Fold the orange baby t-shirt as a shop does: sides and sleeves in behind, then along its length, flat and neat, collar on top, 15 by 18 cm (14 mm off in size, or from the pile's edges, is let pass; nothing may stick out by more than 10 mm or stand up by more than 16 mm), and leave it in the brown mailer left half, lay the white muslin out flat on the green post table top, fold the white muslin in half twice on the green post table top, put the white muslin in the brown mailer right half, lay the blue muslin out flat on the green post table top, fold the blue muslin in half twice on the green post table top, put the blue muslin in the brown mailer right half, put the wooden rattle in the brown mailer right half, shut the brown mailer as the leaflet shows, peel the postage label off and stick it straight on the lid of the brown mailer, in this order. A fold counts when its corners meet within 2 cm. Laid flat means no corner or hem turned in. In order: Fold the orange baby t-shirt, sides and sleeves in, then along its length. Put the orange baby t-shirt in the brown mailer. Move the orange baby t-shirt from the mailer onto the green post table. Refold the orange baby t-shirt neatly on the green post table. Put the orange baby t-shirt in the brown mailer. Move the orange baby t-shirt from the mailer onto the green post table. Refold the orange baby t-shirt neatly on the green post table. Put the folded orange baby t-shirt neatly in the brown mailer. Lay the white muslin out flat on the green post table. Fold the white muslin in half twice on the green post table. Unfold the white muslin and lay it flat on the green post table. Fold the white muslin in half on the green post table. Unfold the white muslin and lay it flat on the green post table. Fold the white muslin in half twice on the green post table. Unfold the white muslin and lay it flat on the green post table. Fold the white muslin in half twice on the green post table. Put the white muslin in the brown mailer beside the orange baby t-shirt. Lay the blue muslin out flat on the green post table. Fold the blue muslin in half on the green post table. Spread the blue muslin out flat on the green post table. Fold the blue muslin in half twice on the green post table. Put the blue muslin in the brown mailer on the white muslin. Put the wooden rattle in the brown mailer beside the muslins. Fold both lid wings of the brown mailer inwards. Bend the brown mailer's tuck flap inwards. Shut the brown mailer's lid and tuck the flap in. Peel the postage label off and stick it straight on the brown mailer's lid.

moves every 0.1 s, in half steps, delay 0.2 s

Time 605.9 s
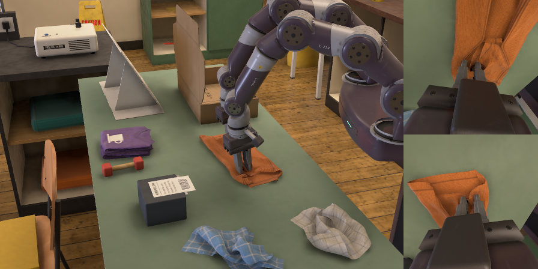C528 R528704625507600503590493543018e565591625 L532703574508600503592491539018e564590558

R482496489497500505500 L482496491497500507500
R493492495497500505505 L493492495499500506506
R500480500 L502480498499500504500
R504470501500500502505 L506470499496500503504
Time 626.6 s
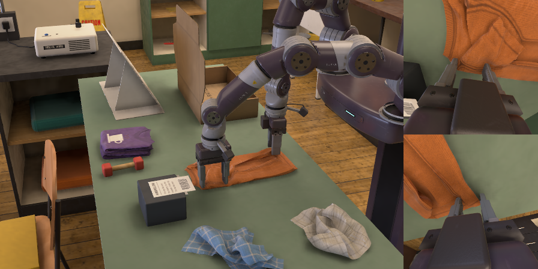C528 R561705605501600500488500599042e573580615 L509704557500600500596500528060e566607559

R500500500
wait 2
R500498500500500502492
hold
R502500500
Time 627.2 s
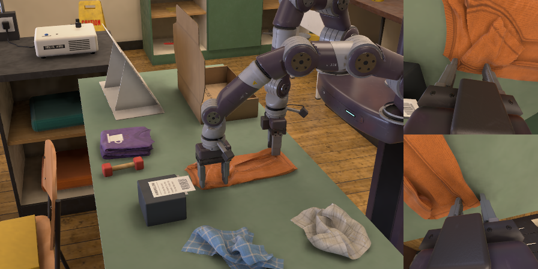C528 R561705605500600500488500599042e573580615 L509704557500600500596500528060e566607559

hold
hold
R502498500500500500492
hold
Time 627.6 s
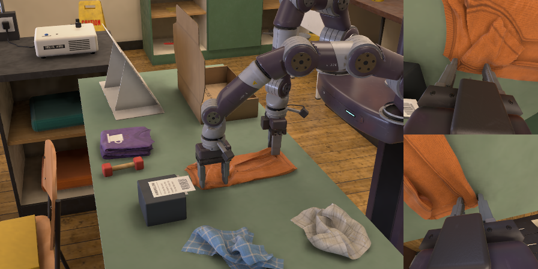C528 R561705605500600500488499599034e573580615 L509704557500600500596500528060e566607559

hold
R502500498500500500490
R502500498500500500490
hold
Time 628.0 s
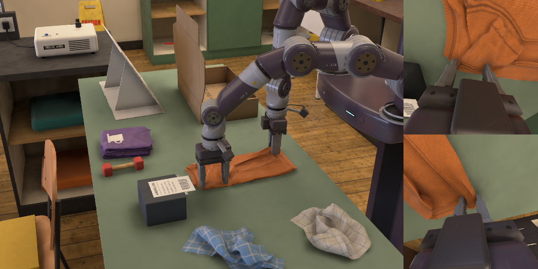C528 R561705605500600500488500599016e573580615 L509704557500600500596500528060e566607559

hold
R502498500500500500494
hold
R502500498
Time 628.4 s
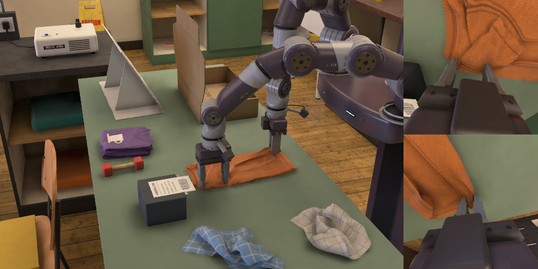C528 R561705605500600500488500599010e573580614 L509704557500600500596500528060e566607559

R502500498500500500495
R502498500500500500495
R502500500
hold
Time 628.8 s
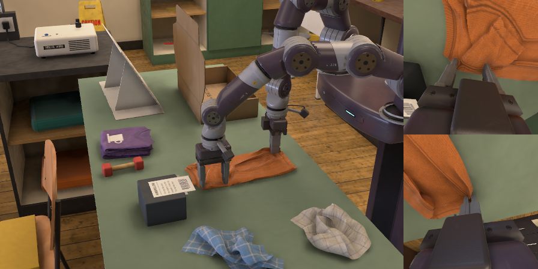C528 R561705605500600500488500599005e573580614 L509704557500600500596500528060e566607559

hold
R500498500500500500490
hold
R502500500
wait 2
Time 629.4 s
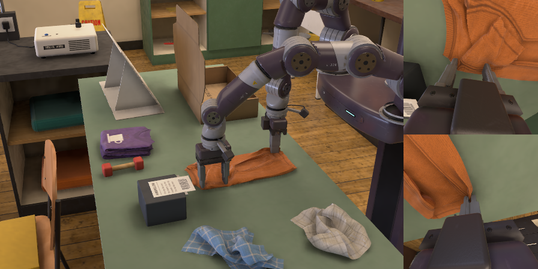C528 R561705604500600500488500599004e573580614 L509704557500600500596500528060e566607559

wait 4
R500500500
hold
hold
hold
R502496498502498500500
R503494493504496501500
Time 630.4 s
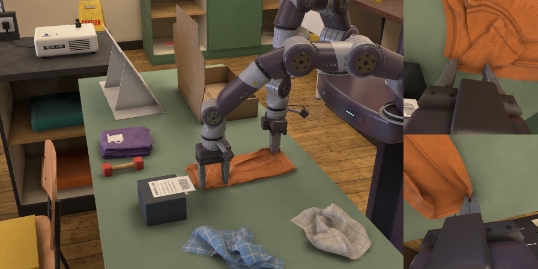C528 R561705604500600500488500599004e573580614 L509704557500600500596500528060e566607559

R506492491509494502500
R506490489513492504500
R505490485515490503500
R505496483517490503500
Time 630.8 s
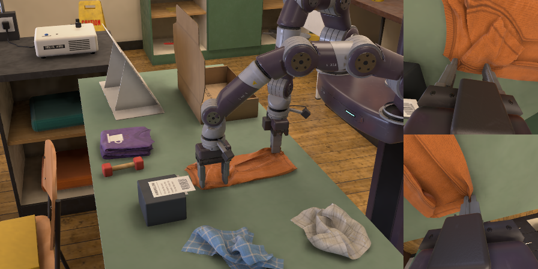C528 R562703602498600507484493598004e577579612 L509704557500600500596500528060e566607559

R505500485517490505500
R504502487517490505500
R504504489513492502500
R503504493510494500500
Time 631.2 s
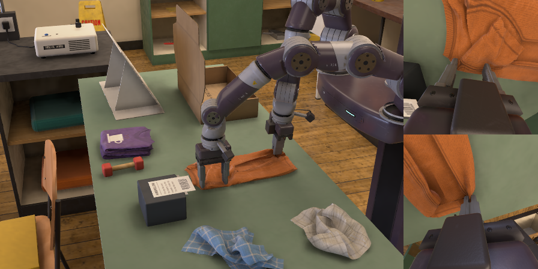C528 R563703599494598519477480595004e581582606 L509704557500600500596500528060e566607559

R502502498
hold
hold
R501500504
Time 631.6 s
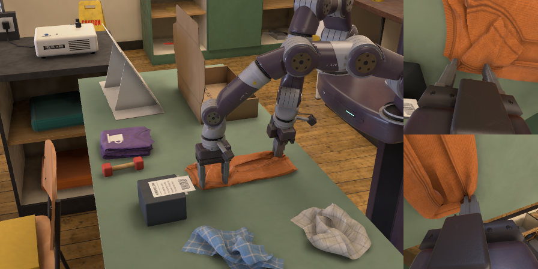C528 R563704598494597523474476594004e582583604 L509704557500600500596500528060e566607559

R501502508
R500502510
R498500513
R497500515
